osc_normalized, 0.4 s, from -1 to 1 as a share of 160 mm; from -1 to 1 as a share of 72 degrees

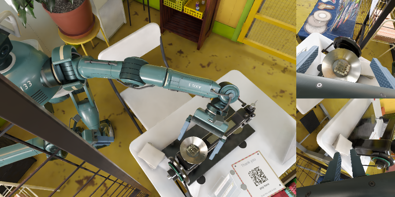R 344 293 935, 3 77 -64, 2 64 77, 20. L 469 600 1027, 55 -60 -58, -74 -67 0, 110. Camera 613 447 1768, -44 5 -90, 24 97 -7

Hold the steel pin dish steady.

[0.000, 0.000, 0.000, 0.000, 0.000, 0.000, 0.63, 0.014, -0.017, -0.221, 0.000, 0.000, 0.007, -1.00]
